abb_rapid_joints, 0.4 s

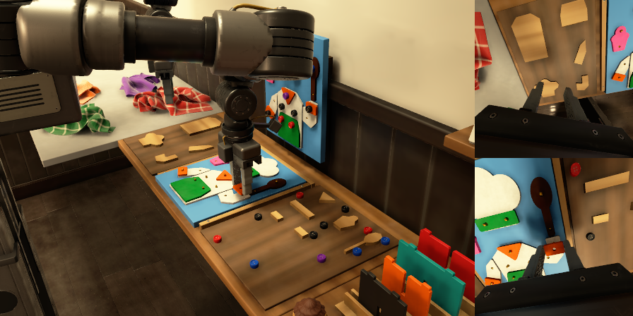R joints 82 16 -111 106 -70 -13 -10, 435 -116 50, 0 0 -100, 16 -99 0, 37. L joints 105 37 -125 137 -64 -10 -12, 365 262 149, 0 0 -100, -28 -96 0, 41. Torso joints 892. Base. Camera 153 -964 607, 27 83 -48, 94 -34 -6
T_ROB_R: MoveAbsJ [82.5,15.7,-110.6,106.2,-69.9,-13.4,-10.0], vmax, fine, tool0;
T_ROB_R: g_MoveTo 36.7;
T_ROB_L: MoveAbsJ [104.6,37.2,-124.8,137.1,-63.7,-10.0,-12.5], vmax, fine, tool0;
T_ROB_L: g_MoveTo 40.6;
Set_torso [892.4];
Set_base [0.0,0.0,0.0];

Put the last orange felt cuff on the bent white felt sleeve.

T_ROB_R: MoveAbsJ [82.1,15.1,-110.8,104.7,-70.0,-13.1,-10.3], vmax, fine, tool0;
T_ROB_R: g_MoveTo 27.2;
T_ROB_L: MoveAbsJ [104.6,37.1,-124.8,137.2,-63.7,-10.0,-12.4], vmax, fine, tool0;
Set_base [-0.1,0.0,0.0];
